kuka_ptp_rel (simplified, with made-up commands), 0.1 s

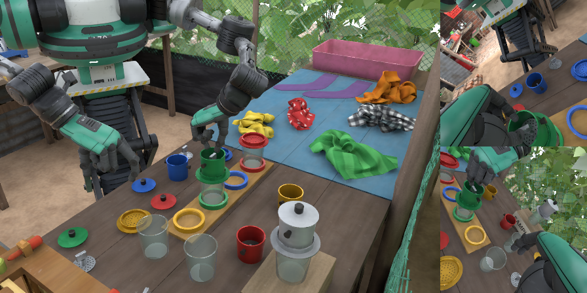R joints -67 145 56 86 127 -35 -29, 562 -84 223, 0 0 -100, 51 86 0, 81, tips 15 -1 125, 24 95 126, 6 96 126, -10 40 66, -21 39 59. L joints 78 31 -74 60 108 -106 -113, 497 174 185, -1 1 -100, 82 57 0, 5, tips 15 -32 124, 15 -61 125, 6 -43 74, -10 -40 66, -21 -39 60. Torso joints 299. Base. Camera 1230 -140 649, -78 36 -51, 42 91 -1

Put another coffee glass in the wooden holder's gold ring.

R: PTP_REL {A1 0.04, A2 0.01, A3 -0.02, A4 0.04, A5 -0.02, A6 0.02, A7 0.05}
R: GRIP(81.7)
L: PTP_REL {A1 -0.58, A2 1.68, A3 1.09, A4 1.76, A5 0.65, A6 1.89, A7 4.04}
L: GRIP(5.1)
